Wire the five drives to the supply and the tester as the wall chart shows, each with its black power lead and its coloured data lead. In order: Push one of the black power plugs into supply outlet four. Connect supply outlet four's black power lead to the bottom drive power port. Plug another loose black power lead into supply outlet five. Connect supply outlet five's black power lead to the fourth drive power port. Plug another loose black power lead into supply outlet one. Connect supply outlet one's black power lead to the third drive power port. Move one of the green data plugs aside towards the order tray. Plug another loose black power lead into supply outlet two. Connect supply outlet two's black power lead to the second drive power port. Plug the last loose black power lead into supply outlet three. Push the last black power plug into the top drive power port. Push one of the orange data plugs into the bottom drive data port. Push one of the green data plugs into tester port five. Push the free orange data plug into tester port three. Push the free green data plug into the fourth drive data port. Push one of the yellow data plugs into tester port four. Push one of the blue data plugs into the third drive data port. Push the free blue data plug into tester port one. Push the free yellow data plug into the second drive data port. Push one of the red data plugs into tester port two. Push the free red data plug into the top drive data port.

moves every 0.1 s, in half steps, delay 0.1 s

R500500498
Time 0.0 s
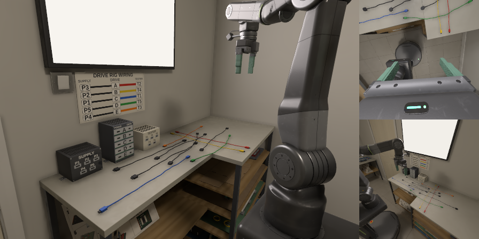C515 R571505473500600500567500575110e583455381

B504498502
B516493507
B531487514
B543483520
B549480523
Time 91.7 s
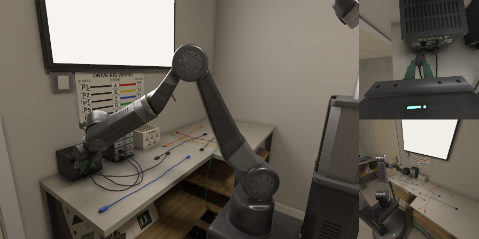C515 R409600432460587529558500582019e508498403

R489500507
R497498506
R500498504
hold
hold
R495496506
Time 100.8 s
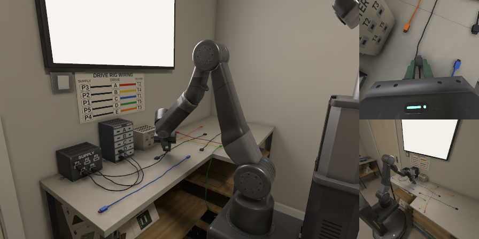C515 R484607501503587550600500494019e529490430

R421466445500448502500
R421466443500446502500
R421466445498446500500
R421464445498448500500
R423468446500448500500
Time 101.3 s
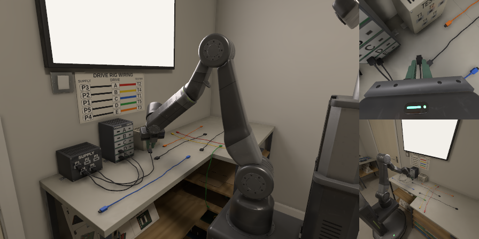C515 R463598487480587546591500541003e532487421

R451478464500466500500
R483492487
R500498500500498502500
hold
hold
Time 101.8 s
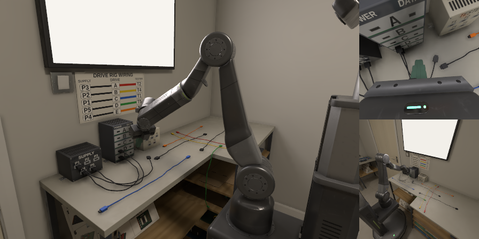C515 R452593480469587539578500562000e532487418

R504500502500502500529
R515512511500510500500
R530524519500520500500
R538534527500526500500
R543538530500528500500
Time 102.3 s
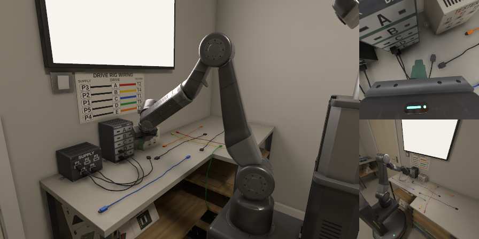C515 R455596482472587541583500556001e531487419

R539536529500526500500
R530530525500522500500
R518528519500514500500
R507524513500506500500
R503516508
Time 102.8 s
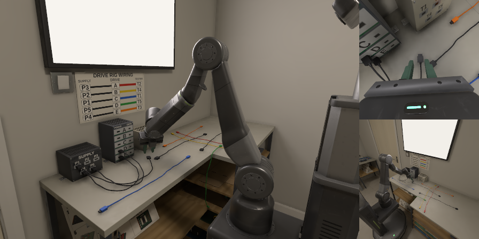C515 R464605489481587546593500538029e527490424

R501508506
R500504502
hold
R502500500
hold
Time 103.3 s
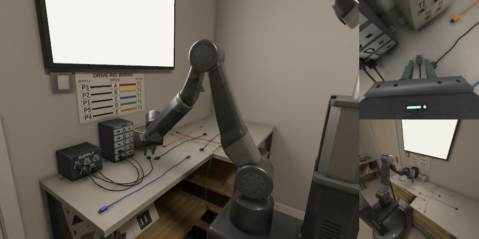C515 R464608490481587546593500537029e524491426

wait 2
R497504506500500500471
R491510515500498500500
R491514515
R495514510
R496512504
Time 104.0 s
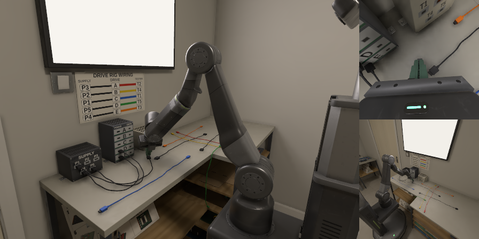C515 R462611493481587546593500538000e522493428

R498508500
R496502496
R492500495
R492494495
R496486498
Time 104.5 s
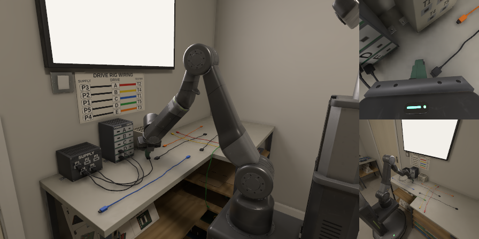C515 R460612493481587546593500538000e520494429

hold
hold
R502498498
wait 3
R504500500
hold
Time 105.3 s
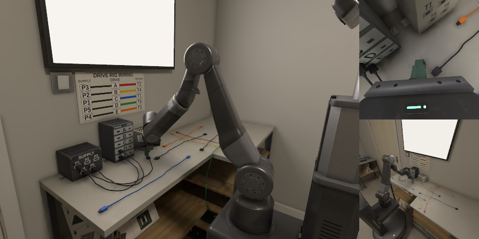C515 R460611493481587546593500538000e521493428

hold
R502498500
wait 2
R507492491500500500529
R513486485
R513488485
R509492489
